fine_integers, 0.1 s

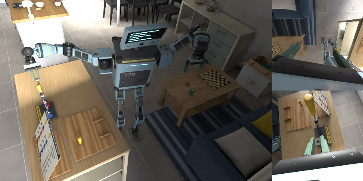R 51 -778 349, 52 13 -84, 25 -97 0, 20. L 334 367 513, 0 0 -100, 0 -100 0, 110. Base. Camera 1307 -389 1403, -67 23 -71, 25 97 8
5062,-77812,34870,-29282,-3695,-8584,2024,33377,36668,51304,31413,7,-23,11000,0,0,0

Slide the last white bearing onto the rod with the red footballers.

5063,-77812,33771,-29281,-3692,-8575,23,33375,36661,51303,31414,6,-25,11000,4,0,0
